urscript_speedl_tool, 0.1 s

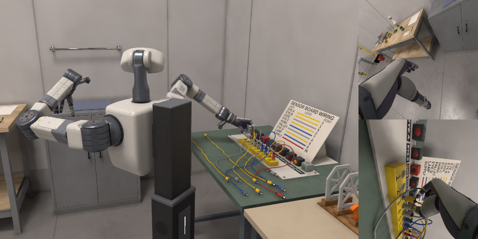R 437 628 1746, 47 56 -68, 83 0 56, 11, tips 15 29 125, 15 66 126, 6 44 73, -10 41 65, -21 39 59. L -591 431 1555, 0 100 0, 80 0 -59, 96, tips 15 12 123, 21 -106 124, 4 -106 125, -13 -107 122, -28 -104 102. Base. Camera 710, 0 29 96, 100 0 0

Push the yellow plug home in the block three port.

speedl(in_tool([0.000, 0.000, 0.000, 0.00, 0.00, 0.00]), a=5) # right
rq_move(226) # right
set_thumb([0.000, 0.000, 0.000]) # right
set_index([0.000, 0.000, 0.000]) # right
set_middle([0.000, 0.000, 0.000]) # right
set_ring([0.000, -0.010, 0.010]) # right
set_little([0.000, 0.000, 0.000]) # right
speedl(in_tool([0.000, 0.000, 0.000, 0.00, 0.00, 0.00]), a=5) # left
rq_move(0) # left
set_thumb([0.000, 0.000, 0.000]) # left
set_index([0.000, 0.000, 0.000]) # left
set_middle([0.000, 0.000, 0.000]) # left
set_ring([0.000, 0.000, 0.000]) # left
set_little([0.000, 0.000, 0.000]) # left
set_base([0.000, 0.000, 0.00])
